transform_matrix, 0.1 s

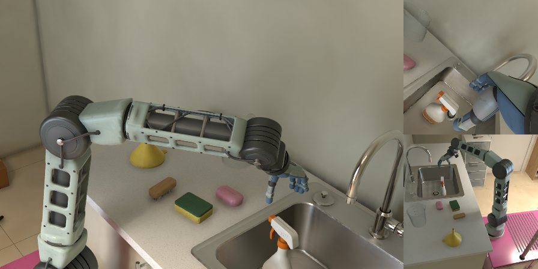R 661 -439 217, 1 0 -100, 100 -1 1, 70, tips 13 -2 105, 18 80 106, 3 80 105, -10 81 102, -23 81 89. Camera -154 -1073 989, 56 64 -52, 77 -64 4
matrix: 0.007 1.000 0.010 0.661 1.000 -0.007 -0.004 -0.439 -0.004 0.010 -1.000 0.217; gripper: 0.070; thumb: 0.013 -0.002 0.105; index: 0.018 0.080 0.106; middle: 0.003 0.080 0.105; ring: -0.010 0.081 0.102; little: -0.023 0.081 0.089

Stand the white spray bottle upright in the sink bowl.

done
